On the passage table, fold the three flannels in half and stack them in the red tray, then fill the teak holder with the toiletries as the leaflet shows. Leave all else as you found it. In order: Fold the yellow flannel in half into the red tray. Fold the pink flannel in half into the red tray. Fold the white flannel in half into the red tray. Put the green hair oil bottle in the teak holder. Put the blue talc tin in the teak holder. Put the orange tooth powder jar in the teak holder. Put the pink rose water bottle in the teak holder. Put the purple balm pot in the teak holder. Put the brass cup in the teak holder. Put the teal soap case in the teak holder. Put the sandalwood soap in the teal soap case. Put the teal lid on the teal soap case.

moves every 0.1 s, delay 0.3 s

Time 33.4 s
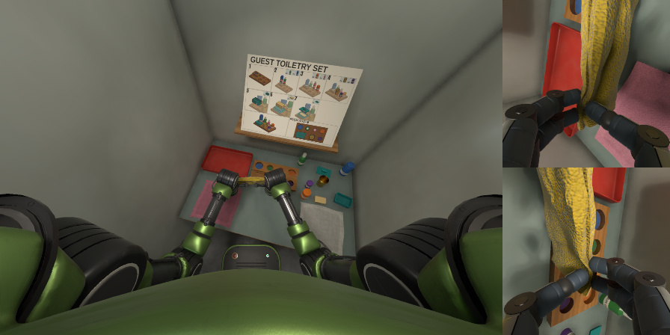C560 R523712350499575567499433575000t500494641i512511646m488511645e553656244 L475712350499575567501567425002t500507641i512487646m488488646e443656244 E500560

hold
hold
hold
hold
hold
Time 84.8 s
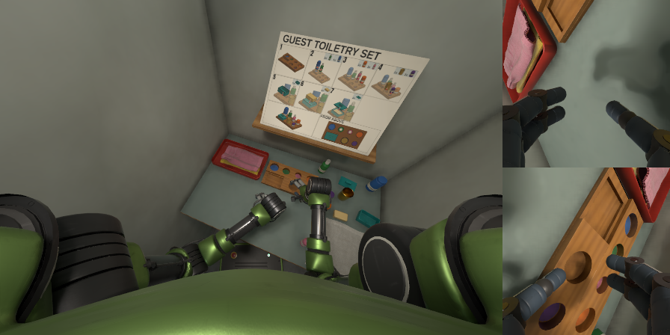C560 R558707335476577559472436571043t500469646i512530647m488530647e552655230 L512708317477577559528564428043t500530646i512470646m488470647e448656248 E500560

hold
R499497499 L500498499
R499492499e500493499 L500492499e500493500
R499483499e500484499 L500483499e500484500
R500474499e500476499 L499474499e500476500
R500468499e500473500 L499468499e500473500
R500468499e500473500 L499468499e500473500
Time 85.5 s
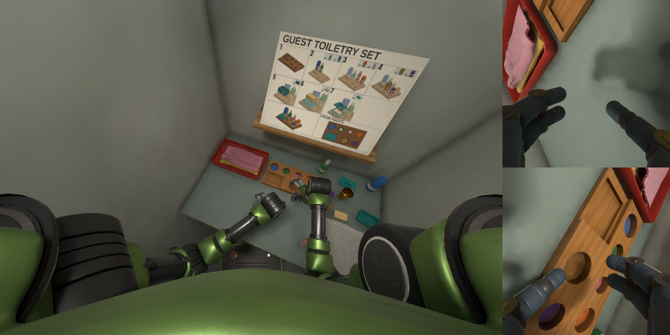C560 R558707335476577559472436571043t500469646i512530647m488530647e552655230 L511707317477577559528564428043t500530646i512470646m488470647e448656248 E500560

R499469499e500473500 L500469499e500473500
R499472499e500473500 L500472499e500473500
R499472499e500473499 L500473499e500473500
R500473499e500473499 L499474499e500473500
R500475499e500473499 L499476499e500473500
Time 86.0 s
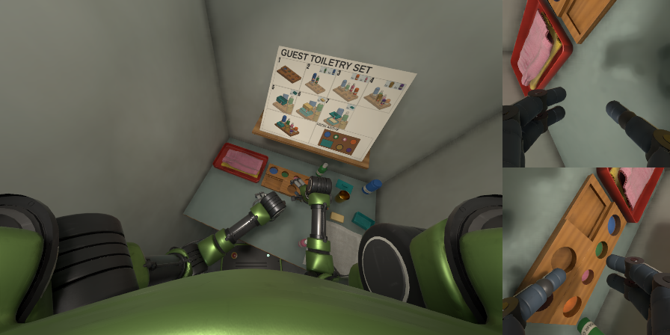C560 R558706335476577559472436571043t500469646i512530647m488530647e552655230 L511706317477577559528564428043t500530646i512470646m488470647e448656248 E500560

R500481499e500475499 L499481499e499475500
hold
hold
hold
hold
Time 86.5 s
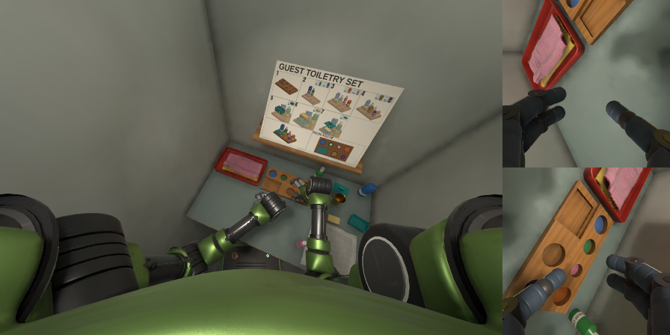C560 R558706335476577560472436571043t500469646i512530647m488530647e552655230 L511707317477577559528564428043t500530646i512470646m488470647e448656248 E500560

hold
R499499499 B499500499
B499500493
B500499483
B500497471
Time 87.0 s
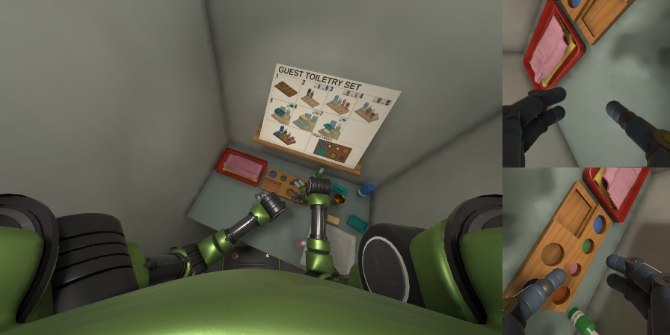C560 R558707335476577560472436571043t500469646i512530647m488530647e552655229 L511708317477577559528564428043t500530646i512470646m488470647e448656248 E500560

B500496459
B500496449
B500495440
B500494432
B499494425
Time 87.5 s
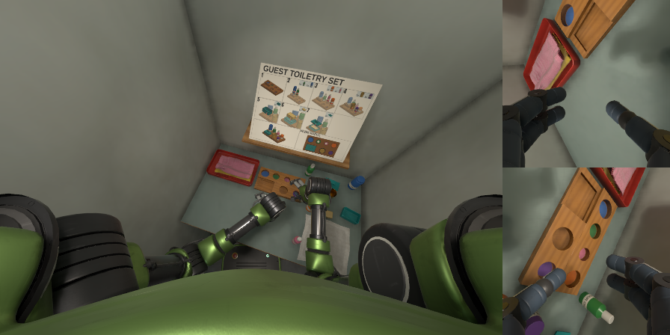C560 R558707335476577559471436571043t500469646i512530647m488530647e552655230 L512708317477577559528564428043t500530646i512470646m488470647e448656247 E500560

B499494421
B499493419
B500493418
B500493418
B499494421
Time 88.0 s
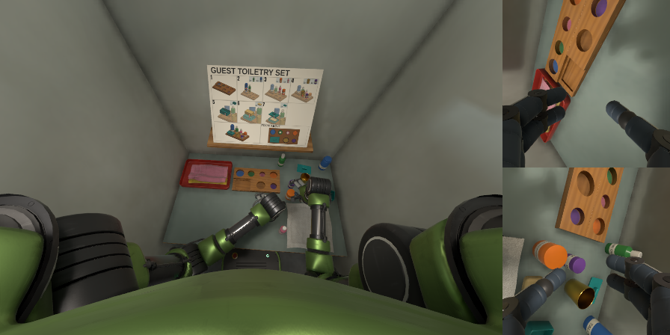C560 R558707335476577559472436571043t500469646i512530647m488530647e552655229 L511708316477577559528564428043t500530646i512470646m488470647e448656247 E500560

B499494425
B499494432
B500495440
B500496449
B500497458
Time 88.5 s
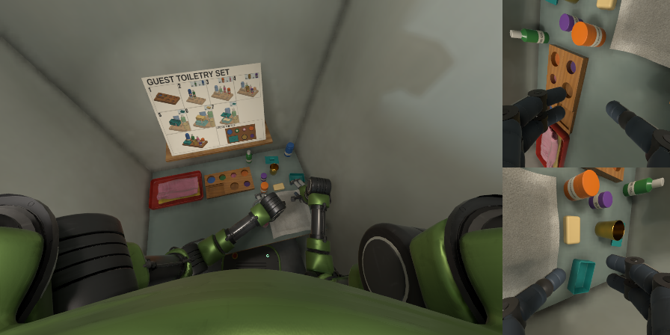C560 R558707335476577559472436571043t500469646i512530647m488530647e551655231 L511708317477577559528564428043t500530646i512470646m488470647e447656246 E500560

B500497470
B500498482
hold
hold
hold
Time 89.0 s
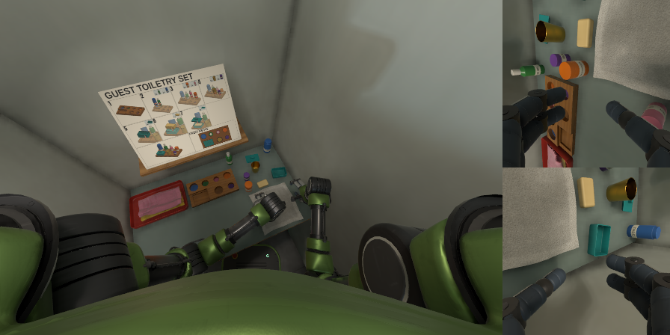C560 R557707335476577559472436571043t500469646i512530647m488530647e551655230 L511708317477577559528564428043t500530646i512470646m488470647e448656248 E500560

hold
hold
hold
R500503499499500499500t500499500i500501500m500501500 L500503499499500499500t500501500
R499507500497499499500 L500507500497499499500t500502500i500499500m500499500
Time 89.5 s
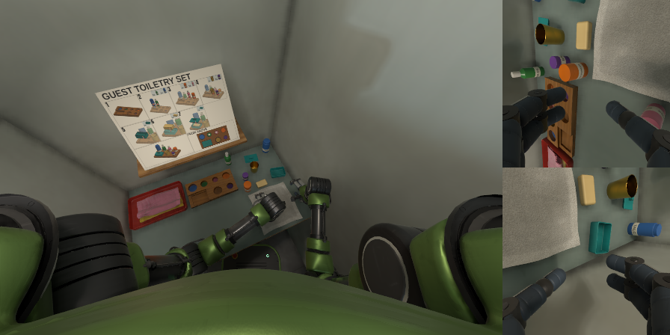C560 R558707335476577559472436571043t500469646i512530647m488530647e552655230 L511707317477577559528564428043t500530646i512470646m488470647e448656248 E500560

R499514500495499498500 L499514500495499498500
R499520501493499497500t500499500i500501500m500502500 L499520501493499497500i500498500
R499526501491499496500i500501500 L499526502491498496500m500499500
R499528502490499495500t500499500 L499528502490498496500t500501500m500499500
R499528501489499495500i500501500 L499528502489499495500
R499526501489499495500 L500526501489499495500
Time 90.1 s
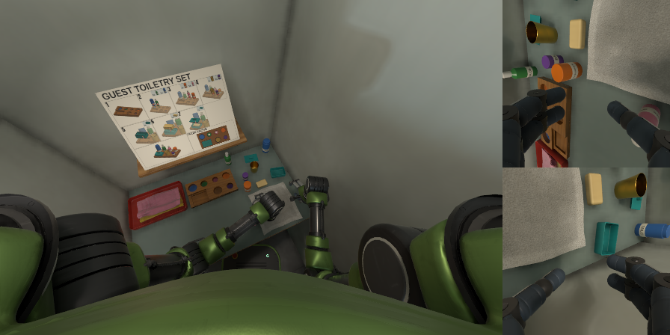C560 R558712336477580555470440574045t500468646i512531647m488531647e552655232 L511712317478580555530560426045t500532646i512469646m488469647e449656249 E500560

R499524500488499495500 L500524501489500495500
R499522499488499495500t500499500i500501500m500501500 L500522500489500495500t500501500i500499500m500499500
R500520500487500495500 L500521500488500494500
R501519499487500494500 L500519500487500494500
R501519499486500494500 L500519500487500494500
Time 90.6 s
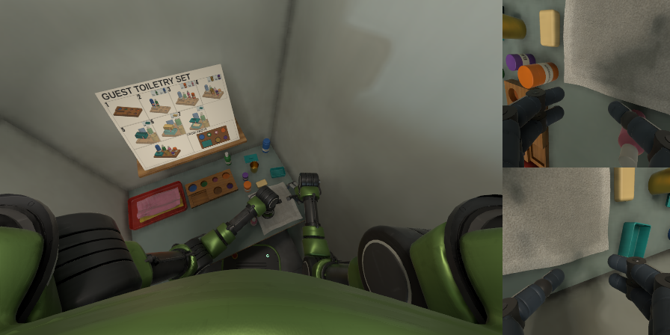C560 R557724336483589541465455582047t500467646i512531647m488532647e554656242 L512724318482589541535545418047t500533646i512468646m488469647e451655252 E500560

R501518499487500494500t500499500i500501500 L500519499488500495500i500499500m500499500
R500518499487500494500 L500518500489500495500
R500518499488500495500 L500518499489500495500
R499518499488500495500 L500518500489500495500
R499518500489500495500 L499519499490500495500
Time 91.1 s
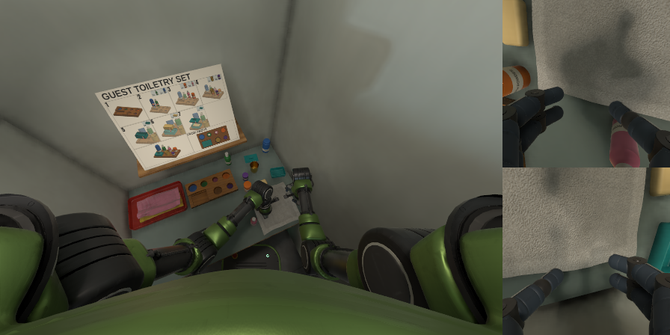C560 R558733336490597523462475589048t500467646i512532647m488532647e554655254 L512733317490597524538526411048t500533646i512468646m488468647e455655257 E500560

R499516500491500496500 L499516500492500496500
R500512500493500497500 L499512499494500497500
R499506499 L499506499
R499502499
hold
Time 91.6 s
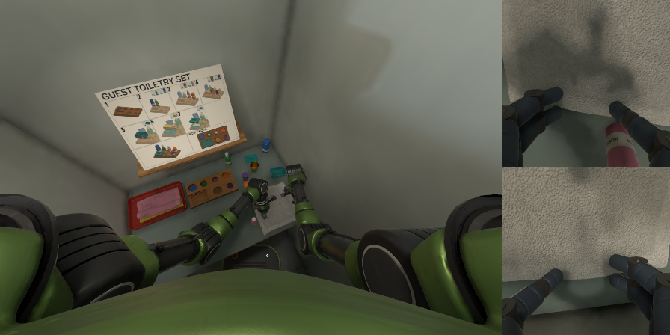C560 R558741335498600505460494592049t500466646i512533647m488532647e554653268 L512741317497600508539509408049t500533646i512467646m488467647e458653264 E500560

hold
hold
R500501499 L500502499499500500500
R500503499t500501500i500499500 L499504500i500501500m500501500
R499506499 L499507500
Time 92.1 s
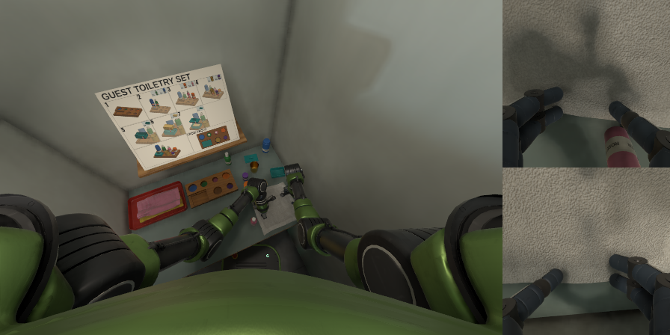C560 R558743335499600502460498592049t500466646i512533647m488532647e554652271 L512743317498600505539506408049t500533646i512467646m488467647e459652266 E500560

R499508500 L498508500
R499508499 L499508499
R499506499 L499507499
R499505499 L500505499
R499504499 L500505499
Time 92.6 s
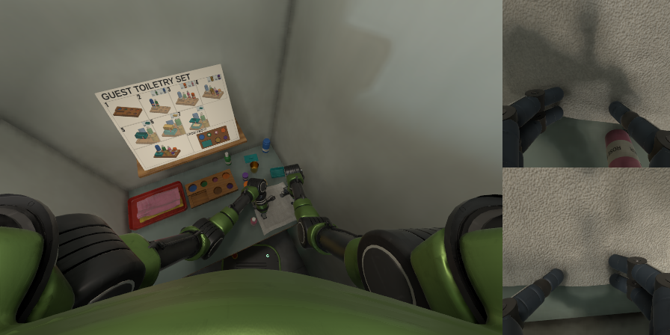C560 R558745335499600502460498592048t500467646i512532647m488532647e553652272 L512745317498600504539505408048t500533646i512468646m488468647e460652267 E500560

R499504499 L500504499
R500503499 L499504499
R500503499 L499504500
hold
hold
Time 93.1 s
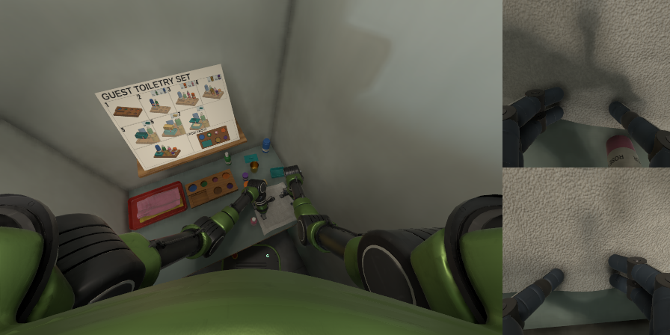C560 R558748335499600502460498592048t500467646i512532647m488532647e553651274 L512748317498600504539505408048t500533646i512468646m488468647e461651269 E500560

Rt500499500
L500504499
Ri500501500m500500499
hold
R500502499i500501500
Rt500507499i500495499m500495500 Lt500494499i500505499m500505499
Rt500514497i500489498m500489499 Lt500487497i500510498m500510498
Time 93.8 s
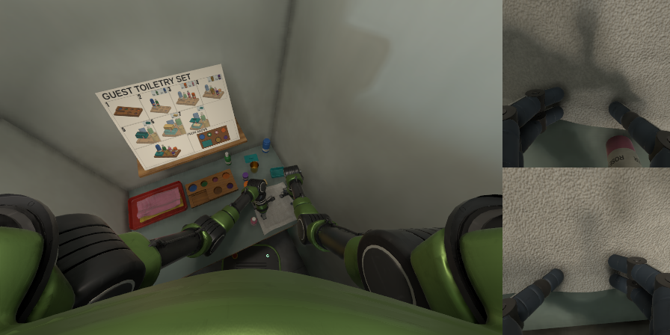C560 R558748336499600502460498592048t500467645i512532646m488532646e554651275 L512748317499600503539504408048t500533645i512468646m488468647e462651270 E500560

Rt500521494i500484497m500484497 Lt500482496i500513498m500514497
Rt500522493i500483496m500482496 Lt500481495i500513497m500514497
Rt500513496i500488497 Lt500484495i500511497m500513497
Rt500503501i500494500m500494500 Lt500493499i500507499m500507499
Rt500497504i500499502m500499502 L499500498500500500500t500500502i500502501m500503501
Rt500495504i500501502m500501502 Lt500504504i500499502m500500502
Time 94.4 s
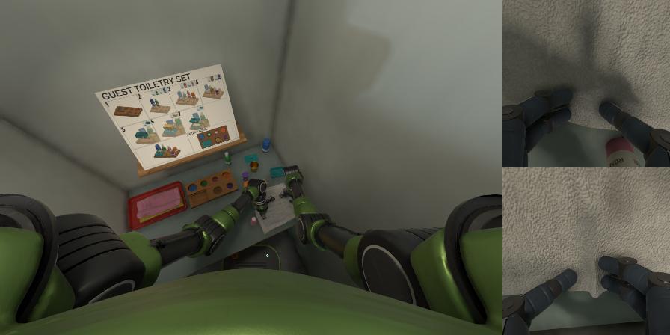C560 R558749336499600502460497592017t500485640i512519644m488520644e553651275 L512749317498600504539504408023t500519642i512479644m488479644e462651270 E500560

Rt500496503i500501502 Lt500505503
Rt500497502i500501501m500501501 Li500499501m500500501
Rt500495501i500503501m500503501 Lt500505502i500497501m500498501
Rt500491502i500508502m500507502 Lt500509502i500494501m500494501
Rt500488502i500510502m500510502 Lt500511503i500491502m500492502
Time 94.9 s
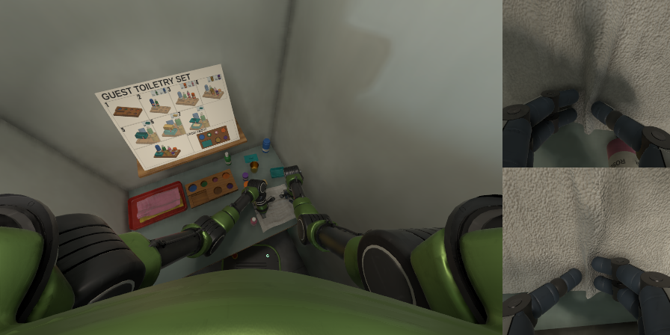C560 R558748335499600502460497592011t500486643i512515645m488515645e554651274 L512749317498600504539505408014t500514643i512484645m488483645e462651269 E500560

Rt500489502i500510502m500510502 Lt500512503m500491502
Rt500489502i500509501m500510501 Lt500512503i500492502m500491502
Rt500490502i500508501m500509501 Lt500512502m500491501
Rt500490502i500507501m500509501 Lt500512502i500494501m500492501
Rt500491502i500506501 Lt500512502m500493501
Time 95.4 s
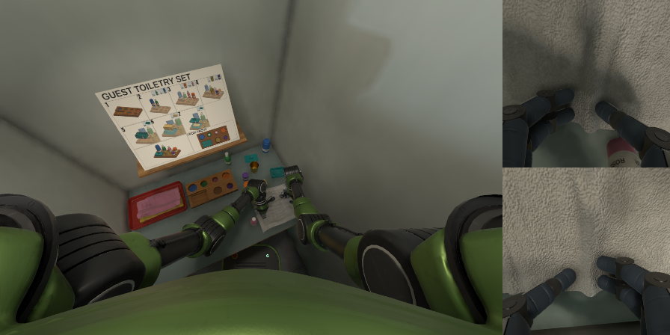C560 R558748335499600502460498592022t500480644i512520646m488519645e554651274 L512748317498600504539505408021t500518644i512479646m488481646e462651269 E500560

Rt500491502m500506501 Lt500512502
Rt500497501i500500501m500500501 Lt500505502i500501501m500500501
Rt500505499i500495499m500496499 Lt500497500i500505499m500504499
Rt500514495i500488497m500488497 Lt500489497i500510497m500510497
Rt500521492i500483495m500483495 Lt500483494i500515495m500516495
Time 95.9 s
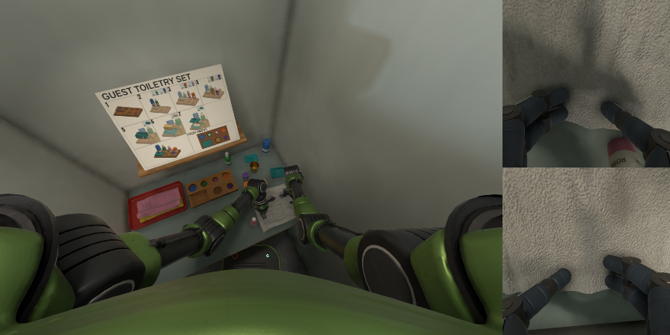C560 R558748336499600502460498592035t500475645i512526646m488528646e554651274 L512748318498600504539504408034t500525645i512473647m488473647e462651269 E500560

Rt500516494 Lt500486495i500511497m500512497
Rt500506499i500493499m500493499 Lt500494498i500505499m500506499
Rt500498503i500499501m500499501 Lt500501502i500501501m500501501
Rt500496504i500501502m500501502 Lt500503503i500499502m500499502
Rt500494503i500503502m500503502 Lt500504503i500498502m500498502
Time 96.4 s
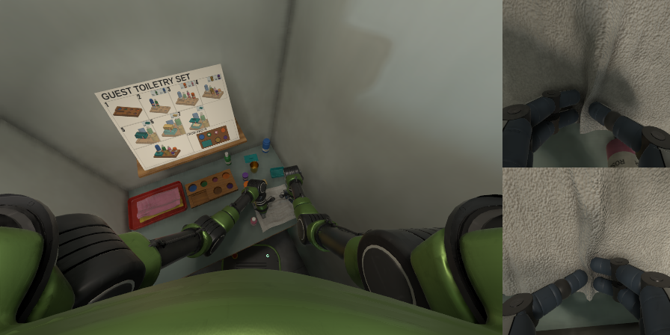C560 R558749335499600502460498592003t500493639i512513643m488514643e553651274 L512749317498600504539504408009t500511640i512485643m488485643e462651269 E500560

Rt500491503i500506502m500506502 Lt500508503i500495502m500495502
Rt500488503i500508502m500507502 L499501499t500510503i500493502m500494502
Rt500490503i500508502m500507502 Lt500510503m500493502
Rt500491503i500508503m500507503 Lt500510503i500493502m500493502
Rt500496502i500504502m500505502 Lt500508503i500496502m500495502
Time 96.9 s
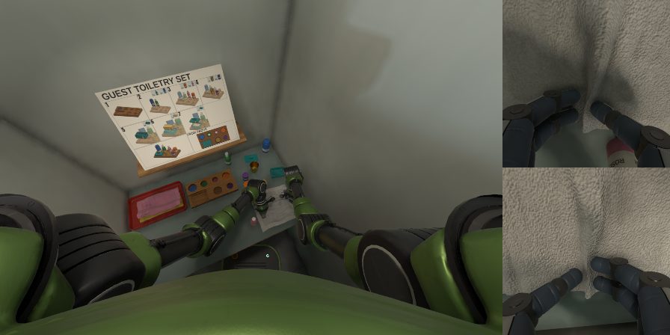C560 R558749335499600502460498592009t500487643i512513644m488514644e553651274 L512749317498600504539505408011t500513643i512485645m488485645e462651269 E500560

Rt500501500i500500501m500500501
Rt500506498i500496499m500497499 Lt500508503
Rt500506498i500495499m500496499 Lt500508503i500497501m500497502
Rt500507498i500494499m500495499 Lt500503502i500500501m500500501
Rt500510496i500490497m500491497 Lt500497499i500504499m500503499
Rt500510496i500490496m500490497 Lt500490496i500509497m500508497
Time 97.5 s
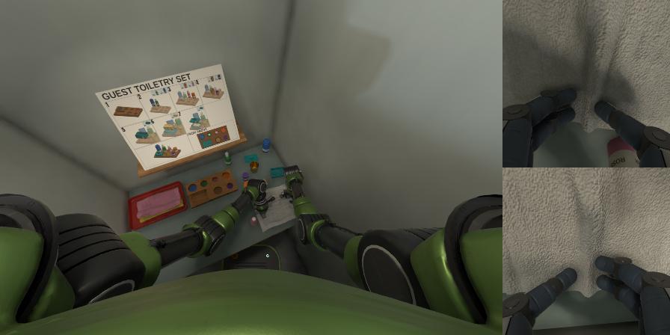C560 R558748335499600502460498592019t500481645i512518646m488518646e554651274 L512748318498600504539504408019t500517644i512481646m488481646e462651270 E500560

Rt500506498i500492497m500493498 Lt500488495i500511496m500510496
Rt500501501i500497500m500498500 Lt500491497i500508498m500508498
Rt500498502i500500501m500500501 Lt500497499m500504499
Rt500499501i500499500m500499500 Lt500497500i500504499m500505499
Rt500501500i500497500m500497500 Lt500494498i500506498m500507498
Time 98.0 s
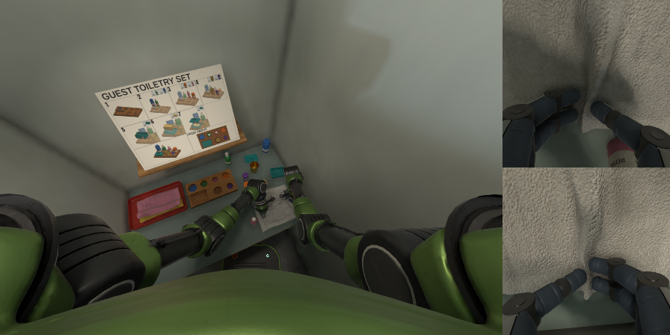C560 R558749335499600502460497592002t500492641i512511644m488511644e553651274 L512749317498600504539504408007t500511642i512487645m488486645e462651269 E500560

Rt500503499i500496499m500496499 Lt500492497i500508497m500509497
Rt500509496i500491497m500492497 Lt500485493i500513495m500514495
Rt500513493i500488495m500488495 Lt500483491i500515494m500516494
Rt500519489i500483492m500483492 Lt500481489i500517492m500518492
Rt500519489i500482492m500482492 Lt500481489m500518492
Rt500519489 Li500517492
Ri500482492
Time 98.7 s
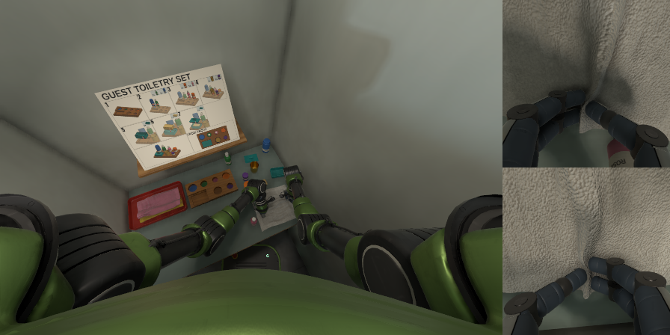C560 R558749335499600502460497592000t500493642i512510645m488510644e554651274 L512749317498600504539505408000t500508642i512491644m488489644e462651269 E500560

hold
Rt500520489
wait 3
R500498498 L499499498501500500500
R500496498502500500500 L499496498
R500492499504500501500 L499492498503500501500t500480489
R500487499506500502500 L499487498504500502500
R499482500507500503500 L499483499506500503500
R499480499508500503500 L499481499507500503500i500518492
R499479500509500504500 L499479499508500503500
R500479500509500504500 L499479499508500503500
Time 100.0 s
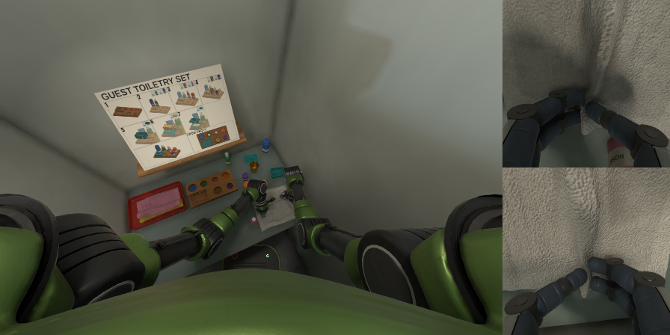C560 R558746335498600506461494592000t500493642i512510645m488510644e554652270 L512746317497600507539508408000t500507642i512490645m488491644e460652266 E500560

R500479501509500504500 L499479500509500504500
R499479501510500504500 L499479500509500504500
R499478502511501505500m500482492 L499478501510500505500
R498477502512501505500 L498477501511501505500
R498476503513502505500 L498476502513501505500
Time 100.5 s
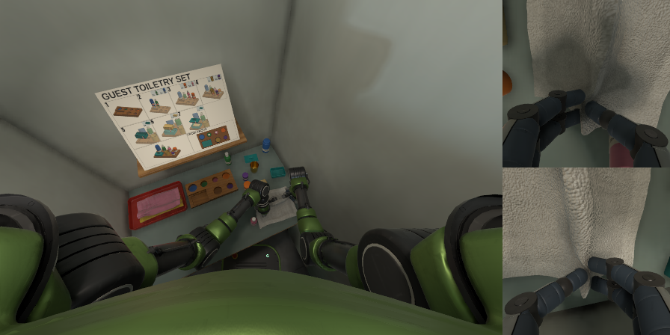C560 R558738336492598518461480590000t500493642i512510645m488510644e554655259 L512738318493598519538520410000t500507642i512490645m488491644e456654260 E500560

R498476502513502505500i500481491 L498476502513502505500m500517492
R498477502512502505500 L498478503513502505500
R499479501512502505500 L497480503512502505500i500519491
R498482499511503504500 L495482503511503505500
R496483496510504503500 L493483503510504504500
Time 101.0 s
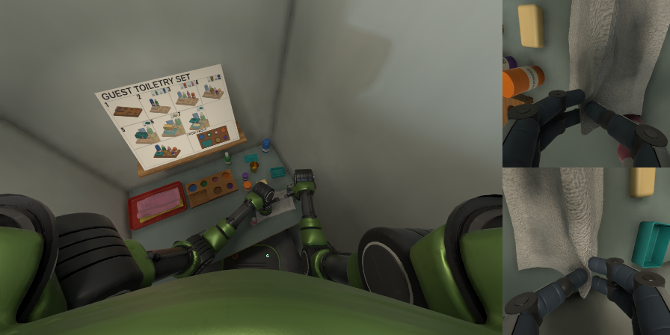C560 R557728338486592535465462586000t500493642i512510645m488510645e554656248 L511728319486593535535538414000t500506641i512490645m488491644e453655254 E500560

R492484492510506503500 L488484503510506503500
R488484489510508503500 L484484502510508503500
R484484485510510503500m500481491 L479484502510510502500
R482484483510511502500 L477485501510511502500
R480486482510511502500 L474486501510511502500
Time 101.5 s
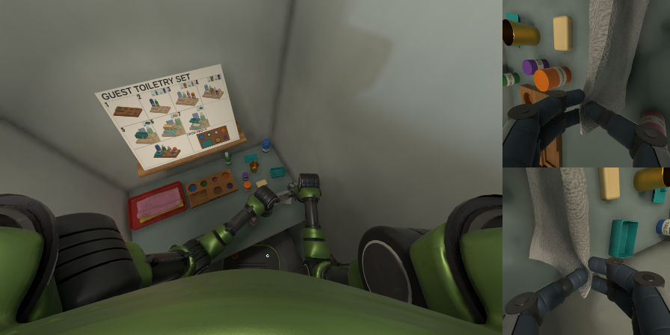C560 R556720338483585550472447580000t500493642i512510645m488510645e554656237 L509720321483585551528553420000t500506641i512490645m488491644e449656250 E500560

R479487481509511502500 L474487501509511502500
R479488481509511502500 L475488501508512502500
R479489482508511502500t500520489 L476489501508511502500
R481491484507511501500 L478491501507510502500
R483492486505509501500 L481492501506509501500
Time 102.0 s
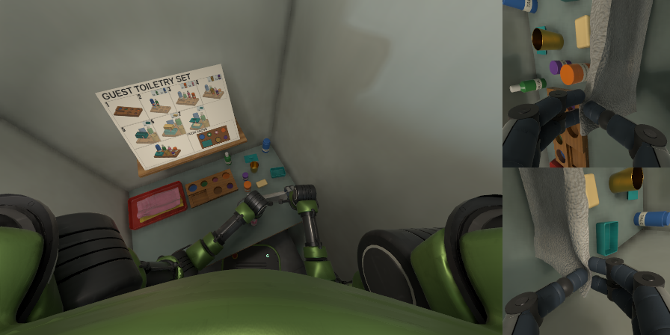C560 R548713331489576564486435575000t500493642i512510645m488510645e555653223 L500713323490576564514565426000t500506641i512490645m488491644e440656241 E500560

R487495489504507501500 L486494500504507501500
R491497492503504501500 L490496499503504501500
L495498499502502501500
R498499498
hold
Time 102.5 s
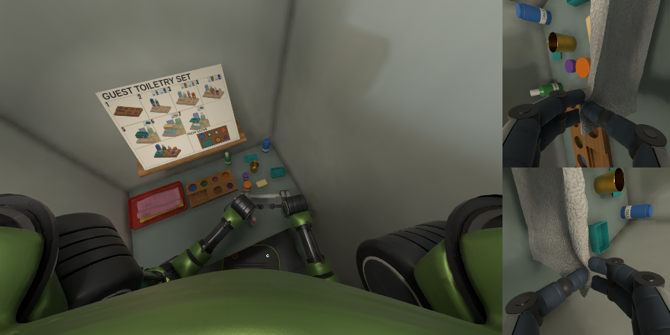C560 R540709325498569572498428569000t500494642i512510645m488510645e562651214 L491709324499569572502572431000t500506641i512490645m488491644e433655233 E500560

hold
hold
hold
hold
hold
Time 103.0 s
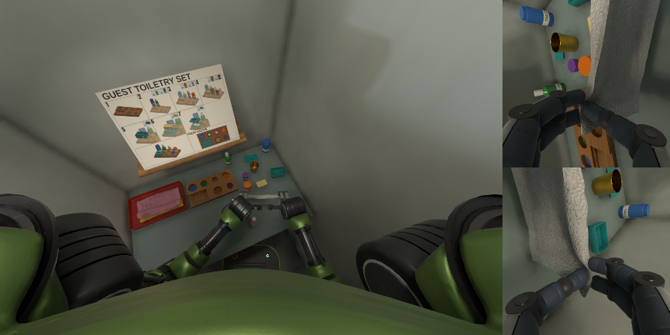C560 R539709324499568573500427568000t500494642i512510645m488510645e564650213 L490709324500568573500573432000t500506641i512491645m488491644e431654232 E500560

hold
hold
hold
hold
hold
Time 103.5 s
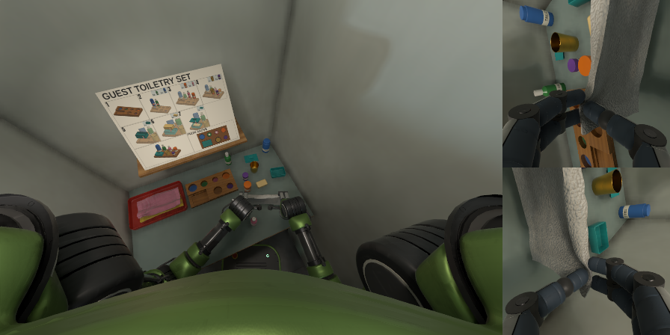C560 R539709324499568573500427568000t500494642i512510645m488510645e564650213 L490709324500568573500573432000t500506641i512491645m488491644e432654232 E500560

hold
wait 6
B500500502
B500501508
B500502519
B500503531
